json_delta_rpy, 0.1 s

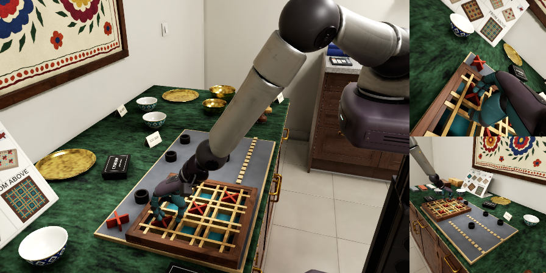R 556 275 66, 1 0 -100, 100 1 1, 35, tips 15 22 124, 24 72 126, 7 72 125, -10 40 66, -21 39 59. Base. Camera 256 861 643, 28 -84 -46, -95 -32 -1

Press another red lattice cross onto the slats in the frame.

{"arm": {"position": {"x": -0.4, "y": -0.2, "z": 0.9}}}
